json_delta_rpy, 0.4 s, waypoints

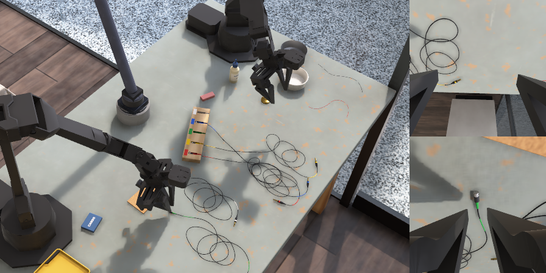R 305 -209 33, 43 15 -89, -29 96 2, 16. L 354 232 132, 47 1 -88, 1 100 2, 66. Camera 821 -881 1338, -34 54 -77, 81 59 5

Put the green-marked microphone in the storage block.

{"right": {"position": {"x": 7.2, "y": 1.4, "z": -18.0}, "rotation": {"roll": -0.3, "pitch": -0.1, "yaw": -0.2}}, "left": {"position": {"x": 0.0, "y": -0.1, "z": 0.0}}}
